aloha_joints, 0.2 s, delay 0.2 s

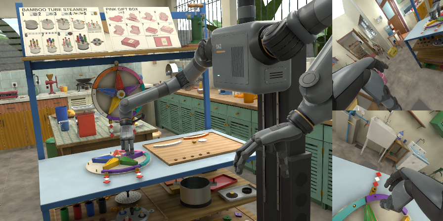R joints -6 62 -8 83 101 -68 -84, 408 -470 918, -2 1 -100, 39 92 0, 32, tips 17 22 124, 26 71 124, 6 70 124, -13 41 67. L joints 49 134 -97 134 -159 -17 -123, 302 368 1082, 17 -10 -98, -86 47 -20, 96, tips 17 13 122, 29 -106 123, 6 -107 125, -18 -107 121. Torso joints 852. Base. Camera 795 953 1381, -38 -91 -18, -92 39 -7
[0.847, 2.346, -1.698, 2.341, -2.780, -0.304, -2.153, 1.00, 0.017, 0.013, 0.122, 0.029, -0.106, 0.123, 0.006, -0.107, 0.125, -0.018, -0.107, 0.121, -0.099, 1.079, -0.135, 1.453, 1.767, -1.181, -1.462, 0.34, 0.017, 0.022, 0.124, 0.026, 0.071, 0.124, 0.006, 0.070, 0.124, -0.013, 0.041, 0.067, 0.852, 0.000, 0.000, 0.000]

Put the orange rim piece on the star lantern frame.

[0.846, 2.345, -1.697, 2.341, -2.780, -0.303, -2.152, 1.00, 0.017, 0.013, 0.122, 0.029, -0.106, 0.124, 0.006, -0.107, 0.125, -0.018, -0.107, 0.121, -0.268, 1.107, -0.036, 1.537, 1.793, -1.082, -1.380, 0.34, 0.016, 0.022, 0.124, 0.026, 0.071, 0.124, 0.006, 0.070, 0.124, -0.013, 0.041, 0.067, 0.852, 0.000, 0.000, 0.000]
